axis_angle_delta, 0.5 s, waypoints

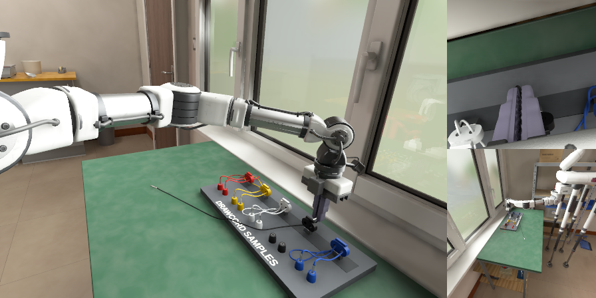R 853 -113 55, 0 1 -100, -12 -99 -1, 4. Base. Camera 319 -412 452, 55 75 -37, 81 -58 3

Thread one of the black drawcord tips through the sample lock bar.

position: -2.5 0.3 0.0; rotation: -0.16 0.95 0.26 0.1; gripper: 0.0
base: 0.0 0.0 0.0
